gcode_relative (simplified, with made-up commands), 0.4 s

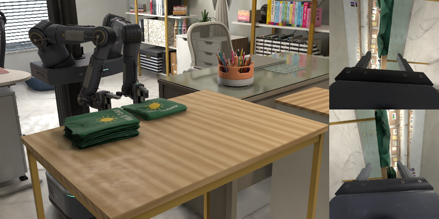R 516 -81 -7, 98 20 1, -1 -1 100, 75. L 516 72 -8, 98 -21 2, 2 0 -100, 75. Base. Camera 1956 -899 531, -76 57 -32, 61 79 -3

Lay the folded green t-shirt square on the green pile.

T1 G91 G1 X9.5 Y-2.2 Z2.2 A-0.1 B-0.9 C-1.6 S61.1
T2 G91 G1 X9.2 Y-1.6 Z3.0 A0.1 B-0.4 C1.4 S60.4
